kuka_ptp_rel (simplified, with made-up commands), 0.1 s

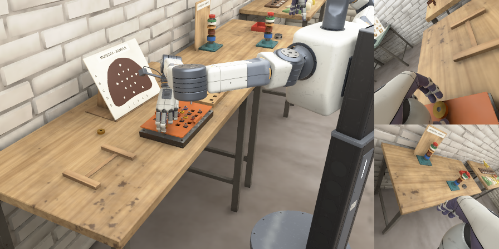R joints 119 75 -74 128 -94 113 -105, 398 -340 327, 0 0 -100, 88 -48 0, 96, tips 15 -12 123, 21 106 124, 4 106 125, -13 107 122, -28 104 102. L joints 102 78 -113 112 79 -115 165, 376 484 62, 1 1 -100, 67 -74 0, 36, tips 15 -21 124, 24 -72 126, 7 -73 125, -10 -40 66, -22 -39 59. Torso joints 657. Base. Camera -548 1207 726, 64 -59 -49, -67 -74 0

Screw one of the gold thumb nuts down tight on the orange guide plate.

R: PTP_REL {A1 -0.03, A2 -0.06, A3 -0.03, A4 -0.04, A5 -0.04, A6 -0.01, A7 0.01}
L: PTP_REL {A1 -0.04, A2 -0.06, A3 -0.03, A4 -0.15, A5 -0.03, A6 0.07, A7 -0.10}
L: GRIP(36.2)
